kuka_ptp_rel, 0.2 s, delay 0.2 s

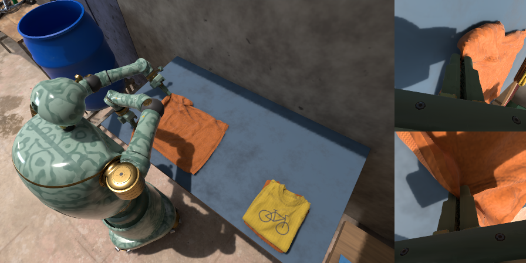R joints 97 -23 -109 78 -121 110 65, 333 113 33, -1 -33 -94, 1 -94 33, 2. L joints 71 30 -66 59 131 -78 -144, 616 122 38, 3 -73 -68, -1 -68 73, 3. Torso joints 268. Base. Camera 73 -610 1020, 37 37 -85, 61 -79 -8

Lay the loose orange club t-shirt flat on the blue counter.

R: GRIP(0.0)
L: PTP_REL {A1 0.01, A2 -0.07, A3 0.03, A4 -0.22, A5 0.17, A6 -0.21, A7 -0.05}
L: GRIP(5.8)
